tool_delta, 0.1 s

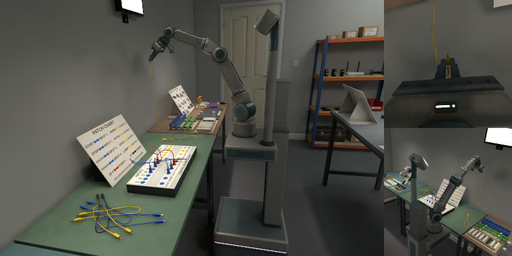R -282 51 1648, -66 72 22, -32 0 -95, 11. Base. Camera 639, -1 32 95, 100 5 0

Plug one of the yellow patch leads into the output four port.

R500500500500500500489 B500500500
